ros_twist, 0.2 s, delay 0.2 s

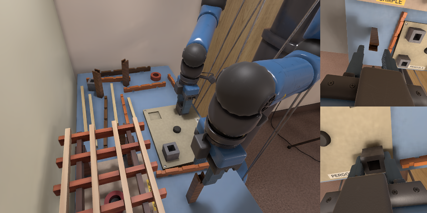R 226 -21 804, 1 0 -100, 0 -100 0, 42. L 331 306 929, 0 0 -100, -5 -100 0, 40. Base. Camera 515 464 1299, -27 -69 -68, -95 30 8

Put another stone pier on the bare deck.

right_twist: {linear: {x: 0.000, y: 0.000, z: 0.000}, angular: {x: 0.00, y: 0.00, z: 0.00}}
right_gripper: {position: 0.033}
left_twist: {linear: {x: 0.000, y: 0.000, z: -0.096}, angular: {x: 0.00, y: 0.00, z: 0.00}}
left_gripper: {position: 0.040}
cmd_vel: {linear: {x: 0.000, y: 0.000}, angular: {z: 0.00}}
